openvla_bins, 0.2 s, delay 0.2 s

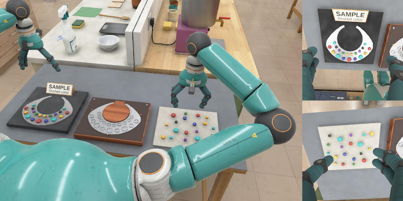R 137 10 817, 0 74 67, -99 -11 11, 75, tips 0 -46 146, 12 46 146, -12 46 146. L -457 -140 934, 0 74 67, 99 11 -11, 126, tips 0 75 145, 12 -74 147, -12 -74 147. Base. Camera 757, 0 -74 -67

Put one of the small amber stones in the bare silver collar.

120 137 147 128 129 130 98 128 133 121 128 123 126 128 123 126 128 128 128 128 128 128 255 128 128 128 128 128 128 128 128 128 128 128 128
